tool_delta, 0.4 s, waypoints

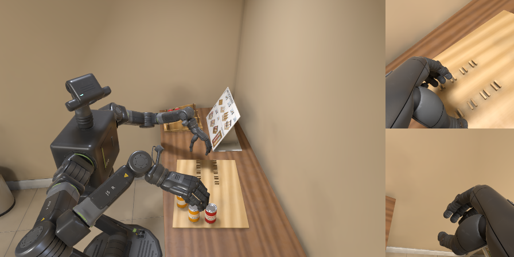R 22 646 546, 41 91 -9, 89 -42 -20, 24, tips 16 27 124, 21 67 125, 4 66 125, -13 67 121, -28 69 109. L 45 918 1134, -13 95 -29, -97 -6 23, 74, tips 15 -2 125, 21 -91 126, 4 -91 126, -12 -92 122, -28 -91 108. Base. Camera 1843, 1 56 83, 100 -1 0

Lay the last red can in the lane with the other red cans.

R500500500500500500501t500500500m500500500r500500500l500499500 L625431559492544515500t500500500i500500500m500500500r500499500l500498500 B500500500
